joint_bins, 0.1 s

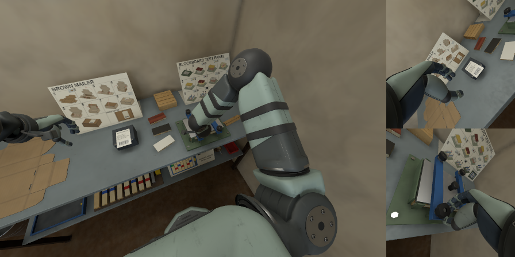R joints 123 10 24 118 49 20 41, 477 -236 104, -1 0 -100, 80 -60 0, 17, tips 8 24 103, 19 56 105, 5 50 103, -8 36 47. L joints 161 46 36 118 50 -10 -34, 482 241 350, 1 0 -100, -99 17 -1, 36, tips 12 -15 104, 20 -63 105, 6 -63 105, -8 -34 55. Torso joints 819. Base. Head -23 53. Camera 119 -31 695, 56 -23 -80, -39 -92 0

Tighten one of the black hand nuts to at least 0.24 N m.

128 127 129 127 131 124 133 4 128 128 128 128 128 128 128 127 128 128 128 128 128 128 128 128 128 128 128 112 128 128 128 128 128 128 128 128 128 128 128 128 128 128 128 128 128 128
